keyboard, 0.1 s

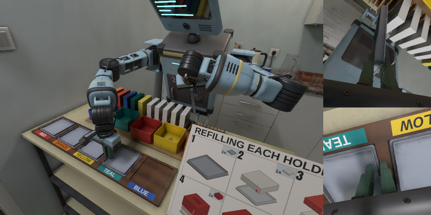R -201 514 477, -1 100 1, -89 -1 47, 13. L 149 262 640, 24 70 68, -97 22 11, 12. Base. Camera 1339, 3 49 87, 100 -5 0

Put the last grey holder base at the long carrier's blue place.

R> r6 L> a8 r3 s8 q4 l2 x4
